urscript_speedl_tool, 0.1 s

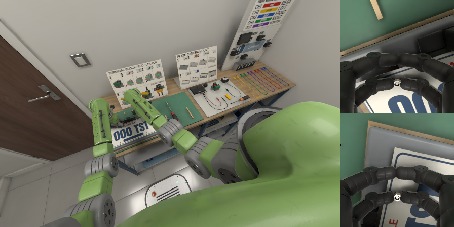R -192 715 450, 7 100 5, 60 0 -80, 0, tips 19 -7 130, 18 5 131, -18 11 130, -18 -12 130. L -371 715 387, 0 100 9, 100 0 3, 0, tips 18 8 130, 18 -5 130, -18 -11 130, -18 12 130. Base. Camera 770, 0 82 57, 100 0 0

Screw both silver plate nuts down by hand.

speedl(in_tool([-0.008, 0.039, -0.001, -0.17, 0.00, 2.08]), a=5) # right
rq_move(255) # right
set_thumb([0.000, 0.000, 0.000]) # right
set_index([0.000, 0.000, 0.000]) # right
set_middle([0.000, 0.000, 0.000]) # right
set_ring([0.000, 0.000, 0.000]) # right
speedl(in_tool([-0.008, 0.031, 0.008, -0.19, -0.01, 2.18]), a=5) # left
rq_move(255) # left
set_thumb([0.000, 0.000, 0.000]) # left
set_index([0.000, 0.000, 0.000]) # left
set_middle([0.000, 0.000, 0.000]) # left
set_ring([0.000, 0.000, 0.000]) # left
set_base([0.000, 0.000, 0.00])
